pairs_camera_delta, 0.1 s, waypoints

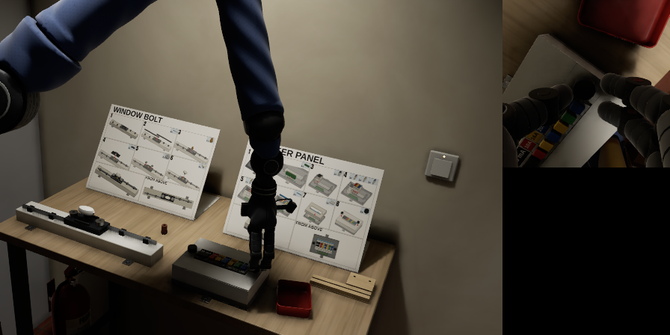R 13 225 1299, -9 91 40, 17 41 -90, 25, tips 0 -25 177, 15 23 178, -15 23 179. Base. Camera 829, 9 -91 -40

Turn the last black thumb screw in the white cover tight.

position x=+3 y=+9 z=-17 rotation rx=+0.7 ry=-0.1 rz=+0.5 grip=-3 thumb thumb_x=+0 thumb_y=+2 thumb_z=+0 index index_x=+0 index_y=-1 index_z=+0 middle middle_x=+0 middle_y=-2 middle_z=+0 | base forward=+0 left=+0 turn_left=+0.0
